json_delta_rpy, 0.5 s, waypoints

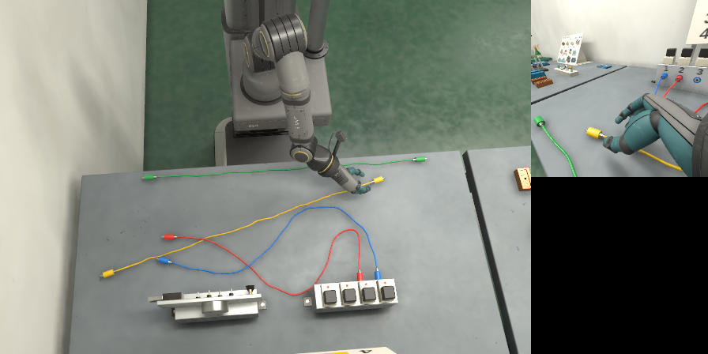R 384 252 39, -21 71 -67, 96 29 0, 16, tips 13 19 105, 13 60 105, 6 36 62. Base. Camera 853 -57 1282, -37 3 -93, 7 100 0

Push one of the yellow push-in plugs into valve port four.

{"arm": {"position": {"x": -8.6, "y": 30.1, "z": -19.9}, "rotation": {"roll": 0.3, "pitch": 0.4, "yaw": -0.5}, "grip": 0.16, "thumb": {"thumb_x": 0.0, "thumb_y": 4.0, "thumb_z": -1.0}, "index": {"index_x": 0.0, "index_y": -2.0, "index_z": 0.0}, "middle": {"middle_x": 0.0, "middle_y": 0.1, "middle_z": 0.2}}, "base": {"forward": -0.1, "left": -0.2, "turn_left": 0.0}}
